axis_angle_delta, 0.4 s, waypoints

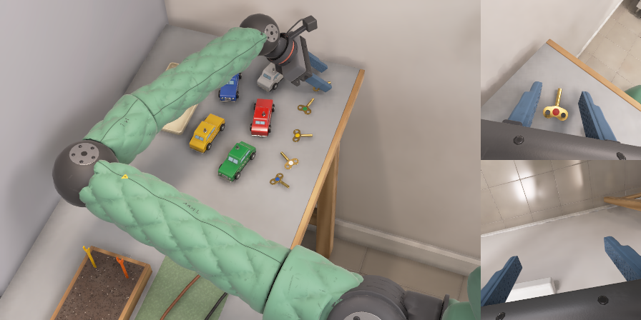R 636 84 1049, 0 0 -100, 0 100 0, 110. L 705 514 849, 29 -60 -74, -90 -44 0, 50. Camera -411 193 2146, 52 26 -81, 36 -93 -7

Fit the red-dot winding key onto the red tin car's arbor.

right position: 0.0 0.0 0.0; rotation: 0.69 -0.71 0.12 0.1
left position: 0.0 0.0 -0.6; rotation: -0.77 0.62 -0.13 0.2; gripper: 1.2
